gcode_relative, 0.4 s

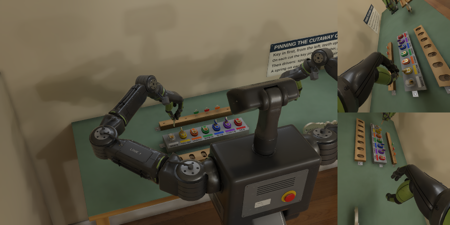R 446 -344 957, -1 -1 -100, 58 81 -1, 50, tips 15 14 124, 24 79 125, 6 79 125, -10 40 66, -21 39 60. L 504 126 934, 0 -2 -100, -27 96 -2, 0, tips 15 -39 124, 24 -52 126, 6 -53 125, -10 -43 56, -22 -42 51. Base. Camera -745 488 1998, 75 -20 -63, -29 -96 -4

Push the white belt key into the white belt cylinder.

T1 G91 G1 X0.0 Y0.0 Z0.0 A0.0 B0.0 C0.0 S49.9
T2 G91 G1 X-18.0 Y13.8 Z1.4 A-0.3 B-0.4 C-13.3 S0.0
